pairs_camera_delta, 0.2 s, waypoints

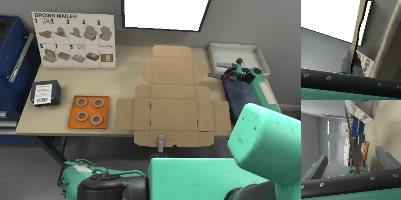R 329 -156 1036, -99 -16 -3, -8 30 95, 110. L 48 176 924, 4 -99 13, -8 13 99, 3. Base. Camera 1733, 8 -54 -84

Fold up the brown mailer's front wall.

R: position x=-28 y=-1 z=-2 rotation rx=-0.1 ry=+0.5 rz=+0.0 | L: position x=+0 y=+0 z=+0 rotation rx=+0.3 ry=+0.1 rz=+0.0 grip=-3 | base forward=+0 left=-1 turn_left=+0.0
